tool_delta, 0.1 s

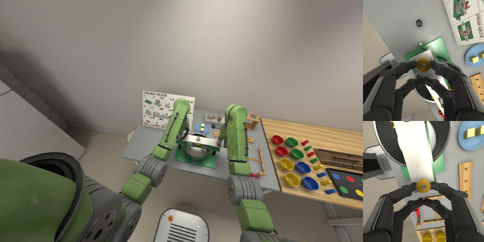R 247 647 387, 0 100 0, 39 1 92, 23, tips 18 -19 146, 18 20 146, -18 6 141, -18 -6 141. L 0 646 436, 0 100 0, 65 0 76, 22, tips 19 19 147, 18 -20 146, -18 -6 142, -18 6 142. Base. Camera 832, 0 75 66, 100 0 0

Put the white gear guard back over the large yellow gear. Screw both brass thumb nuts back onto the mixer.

R503492500500500554486t500516494i499477491m500493496r500507497 L502492500500500554485t500483493i500522491m500512494r500488494 B500500500
